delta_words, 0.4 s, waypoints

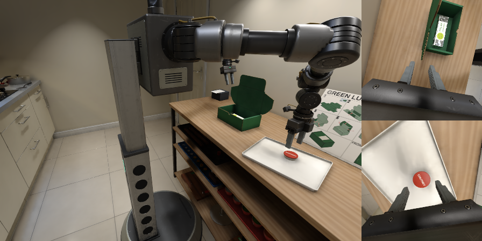R 501 418 651, 0 100 0, 90 0 44, 68. L 359 279 1258, 16 93 -34, -90 0 -43, 36. Base. Camera 499, -1 42 91, 100 1 0

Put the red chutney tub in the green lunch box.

R left 2 down 56 near 1 tipaway 0 L right 0 close 1 B500500500
